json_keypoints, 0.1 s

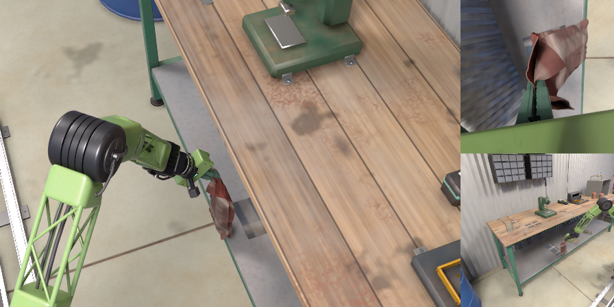R 977 4 523, 53 -41 -74, -59 46 -67, 3. Base. Camera 1 -598 2168, 52 30 -80, 50 -87 0
{"arm": {"points": [913.4, 53.2, 612.6, 983.3, -1.3, 530.9, 969.9, 9.2, 515.6]}, "base": [0.0, 0.0, 0.000]}

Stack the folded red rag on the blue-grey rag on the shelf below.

{"arm": {"points": [920.9, 47.7, 601.7, 989.9, -6.2, 519.0, 978.2, 3.0, 505.6]}, "base": [0.2, 0.2, 0.000]}
